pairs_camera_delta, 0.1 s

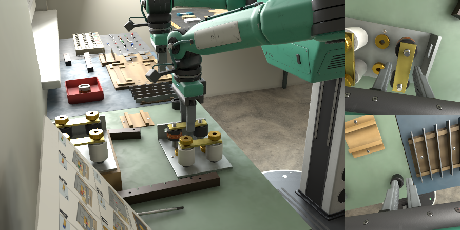R -33 -140 1216, 4 91 41, -18 -40 90, 15. L 39 20 992, 3 91 42, -27 -40 88, 40. Base. Camera 504, -3 -91 -42

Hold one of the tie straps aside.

R: position x=+0 y=+0 z=+0 rotation rx=-0.1 ry=-0.2 rz=+0.4 grip=+36 | L: position x=+0 y=+0 z=+0 grip=-23 | base forward=+0 left=+0 turn_left=+0.0
